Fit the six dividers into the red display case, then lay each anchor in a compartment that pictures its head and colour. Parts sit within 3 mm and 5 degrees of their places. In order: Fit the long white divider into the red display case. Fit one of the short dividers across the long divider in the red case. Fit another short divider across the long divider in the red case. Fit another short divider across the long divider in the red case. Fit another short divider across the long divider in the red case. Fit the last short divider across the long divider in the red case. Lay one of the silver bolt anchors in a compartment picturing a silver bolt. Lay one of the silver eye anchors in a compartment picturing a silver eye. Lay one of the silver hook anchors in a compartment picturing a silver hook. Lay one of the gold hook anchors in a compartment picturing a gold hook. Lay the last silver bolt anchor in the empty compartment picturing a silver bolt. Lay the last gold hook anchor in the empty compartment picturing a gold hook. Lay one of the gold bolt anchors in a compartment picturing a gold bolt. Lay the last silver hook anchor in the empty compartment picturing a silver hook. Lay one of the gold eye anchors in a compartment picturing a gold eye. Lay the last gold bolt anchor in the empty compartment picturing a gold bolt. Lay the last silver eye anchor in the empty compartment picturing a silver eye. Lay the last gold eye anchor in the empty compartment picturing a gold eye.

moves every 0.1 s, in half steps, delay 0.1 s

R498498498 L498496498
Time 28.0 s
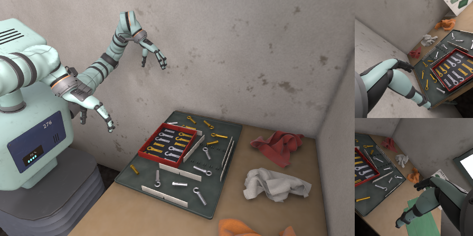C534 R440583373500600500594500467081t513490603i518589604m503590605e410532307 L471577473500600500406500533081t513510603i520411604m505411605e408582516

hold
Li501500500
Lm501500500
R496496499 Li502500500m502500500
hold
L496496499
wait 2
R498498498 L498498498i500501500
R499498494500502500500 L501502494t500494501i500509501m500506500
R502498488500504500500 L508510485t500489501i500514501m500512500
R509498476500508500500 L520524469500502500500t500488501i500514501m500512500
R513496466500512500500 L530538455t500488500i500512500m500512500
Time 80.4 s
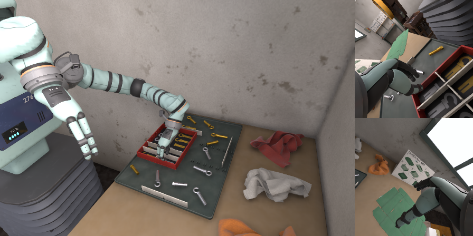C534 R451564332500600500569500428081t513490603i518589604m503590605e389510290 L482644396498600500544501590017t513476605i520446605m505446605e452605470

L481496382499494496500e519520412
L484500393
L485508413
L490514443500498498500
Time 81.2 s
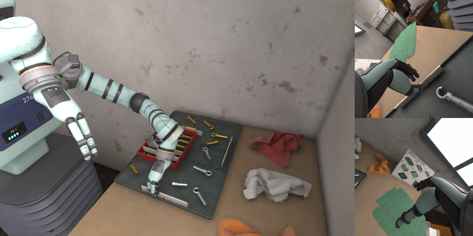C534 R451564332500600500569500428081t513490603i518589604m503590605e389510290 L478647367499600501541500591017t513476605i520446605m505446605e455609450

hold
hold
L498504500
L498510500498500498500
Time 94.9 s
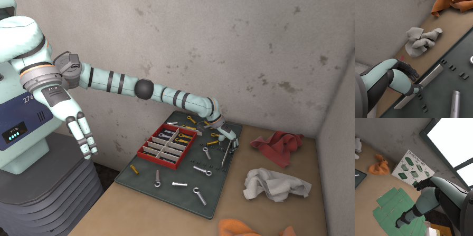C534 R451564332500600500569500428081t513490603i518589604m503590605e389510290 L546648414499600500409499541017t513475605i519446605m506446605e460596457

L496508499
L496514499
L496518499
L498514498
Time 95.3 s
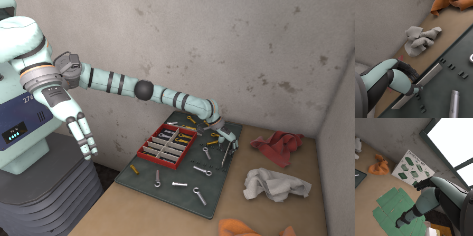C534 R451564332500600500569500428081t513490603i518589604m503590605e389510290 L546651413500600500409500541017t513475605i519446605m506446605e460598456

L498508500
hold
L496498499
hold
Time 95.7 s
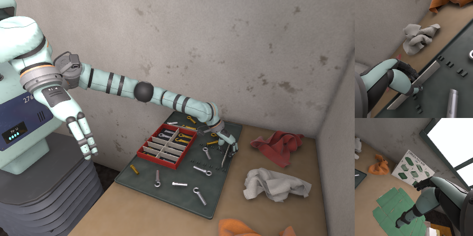C534 R451564332500600500569500428081t513490603i518589604m503590605e389510290 L546653413500600500409500541017t513475605i519446605m506446605e460599456

hold
Lt500497500i501501500m500503500
Lt500495500i501504500m500505500
Lt500495500
Lt500495500i500504500m500505500
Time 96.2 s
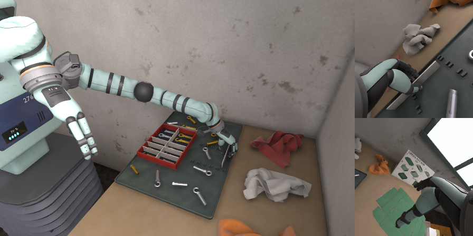C534 R451564332500600500569500428081t513490603i518589604m503590605e389510290 L546653413500600500409500541010t513472605i520449605m506450605e460599456

Lt500495500i500504500m500505500
Lt500495500i500504500m500505500
Lt500495500i500505500m500505500
Lt500499500i500505500m500501500
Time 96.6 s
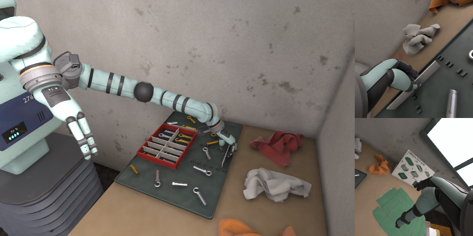C534 R451564332500600500569500428081t513490603i518589604m503590605e389510290 L546653413500600500409500541001t513467605i521453605m506454606e460599456

Lt500500499i499505500
Lt500497499i499500500m499502499
hold
hold
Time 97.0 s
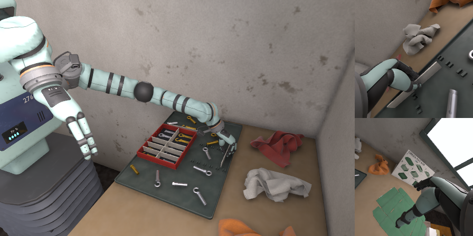C534 R451564332500600500569500428081t513490603i518589604m503590605e389510290 L546653413500600500409500541000t513468605i520455606m505455606e460599456

Lt501493498i500501499m500503499
L496494501t500493498
L490480503500504500500
L485464508500510500500i499503499m500504498
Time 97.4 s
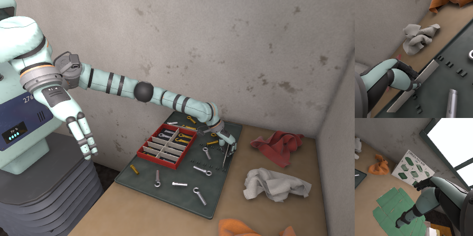C534 R451564332500600500569500428081t513490603i518589604m503590605e389510290 L546652414500600500409500542000t513466605i520454605m505455606e460598457

L472450516502520502500
L461444522502528502500
L453460527503534504500
L452482529503536504500
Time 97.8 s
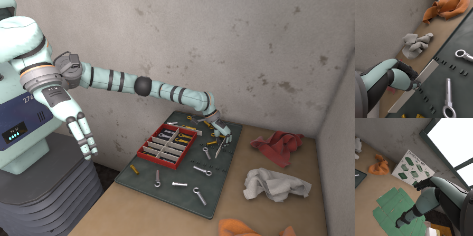C534 R451564332500600500569500428081t513490603i518589604m503590605e389510290 L539642418500600502419499559000t513466605i520454605m506455606e457596468

L450494530503538504500
L450496530503538504500
L450496530503538504500
L450496532503538504500
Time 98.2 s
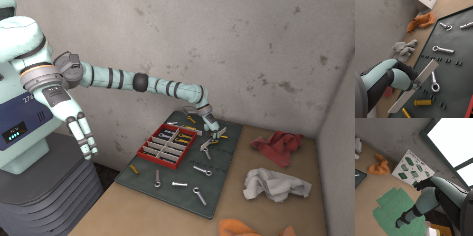C534 R451564332500600500569500428081t513490603i518589604m503590605e389510290 L528642425499600504439496579000t513466605i520454605m506455606e452596478

L450496530503538504500
L450498530503538504500
L450498530505538503500
L448498530505538503500
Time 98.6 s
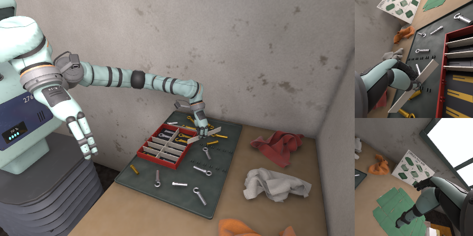C534 R451564332500600500569500428081t513490603i518589604m503590605e389510290 L518642432499600507463493593000t513466605i520454605m506455606e448596485

L448498530504538501500
L450496530504538501500
L450496530504538501500
L450498530504538501500
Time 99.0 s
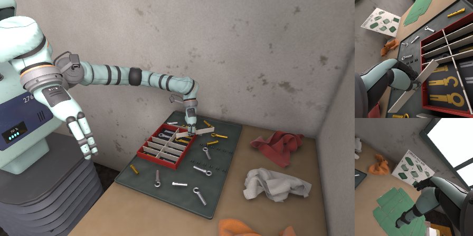C534 R451564332500600500569500428081t513490603i518589604m503590605e389510290 L507642439502599511491490599000t513466605i520454605m506455606e443594492

L448498530504538501500
L448498528502536502500
L450496530504538501500
L450498530504538501500
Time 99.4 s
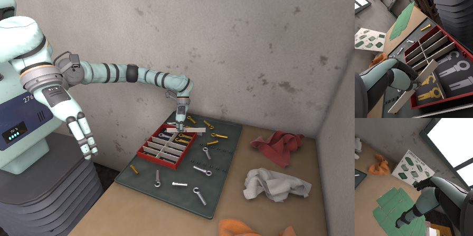C534 R451564332500600500569500428081t513490603i518589604m503590605e389510290 L497642445505599512519487597000t513466605i520454605m506455606e438592497

L451498527504536499500
L457496525504530499500
L468496517502522500500
L479498511500514502500
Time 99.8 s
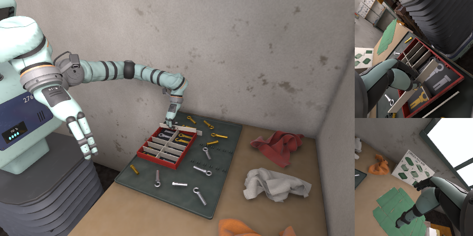C534 R451564332500600500569500428081t513490603i518589604m503590605e389510290 L488642450509599513540484590000t513466605i520454605m506455606e434589501

hold
L496498501
hold
hold
L498496498504504497500
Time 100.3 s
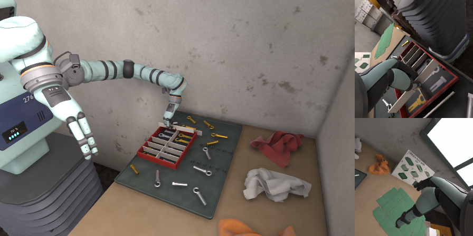C534 R451564332500600500569500428081t513490603i518589604m503590605e389510290 L487642451508599513543485589000t513466605i520454605m506455606e434589502

L498496498505506495500
L497498496507508493500
L497500496507510493500
L497500496505508495500
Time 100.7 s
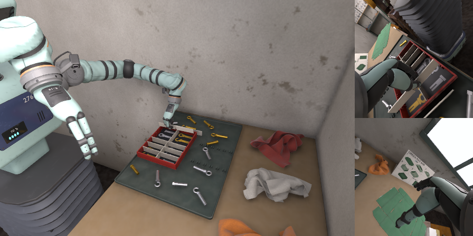C534 R451564332500600500569500428081t513490603i518589604m503590605e389510290 L487643451513598516546479586000t513466605i520454605m506455606e434589501

hold
L498498498
hold
hold
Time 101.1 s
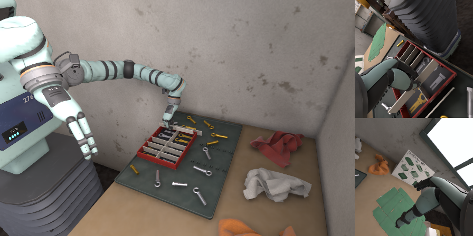C534 R451564332500600500569500428081t513490603i518589604m503590605e389510290 L487643451515597518548477585000t513466605i520454605m506455606e435589501

hold
L496502499500500498500
L494510499497498494500
L494510501
L496508501
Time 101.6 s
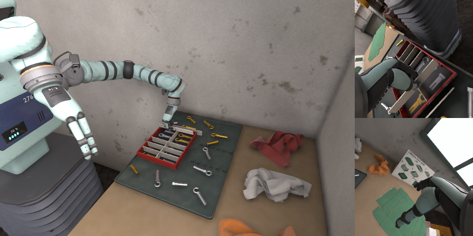C534 R451564332500600500569500428081t513490603i518589604m503590605e389510290 L487645451517597517547478585000t513466605i520454605m506455606e433590502

L498504498
L498502498
L496500501
L494500501
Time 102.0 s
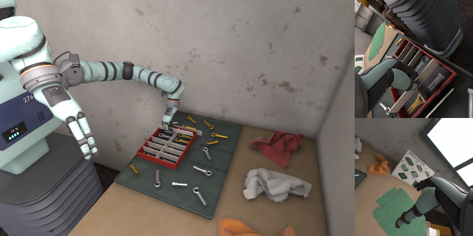C534 R451564332500600500569500428081t513490603i518589604m503590605e389510290 L487646451517597516547478585000t513466605i520454605m506455606e433591502

L496500501500500502500
L498500498501500504500
hold
L498500498502500502500
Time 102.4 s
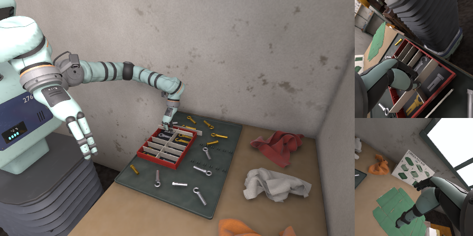C534 R451564332500600500569500428081t513490603i518589604m503590605e389510290 L487647451515597517547478585000t513466605i520454605m506455606e433591501

L497500496
L497500494
L497500494498500500500
L497500496494500501500
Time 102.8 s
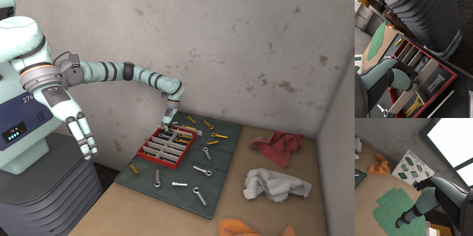C534 R451564332500600500569500428081t513490603i518589604m503590605e389510290 L486647450514597517547478585000t513466605i520454605m506455606e434592501

L498498500487500506500
L499498504479500509500
L501500506477500509500
L501500506479500509500
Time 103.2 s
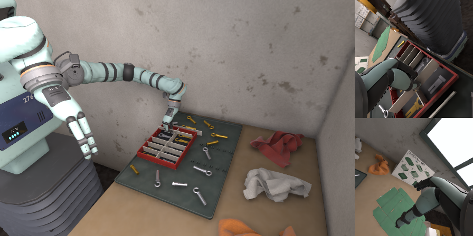C534 R451564332500600500569500428081t513490603i518589604m503590605e389510290 L487648450509599506548490587000t512466605i520454605m506455606e433594501

L501500504489500506500
hold
hold
hold
